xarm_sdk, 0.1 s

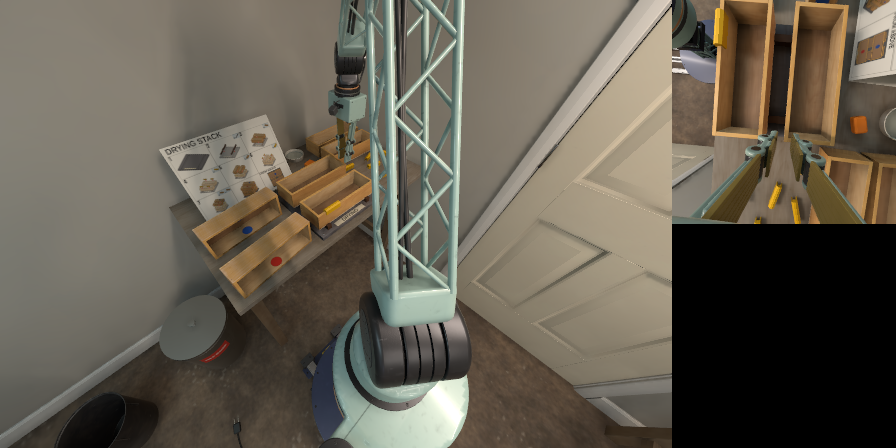R 621 -455 154, -1 2 -100, 100 -6 -2, 26. Base. Camera 36 156 690, 47 -45 -76, -69 -72 0
arm.set_servo_cartesian([620.9, -455.1, 153.8, -179.1, -1.3, 86.6])
arm.set_gripper_position(126)
base.move(0.0, 0.0, 0.0)

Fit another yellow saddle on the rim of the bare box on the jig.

arm.set_servo_cartesian([654.0, -503.0, 137.0, -179.9, 0.1, 86.2])
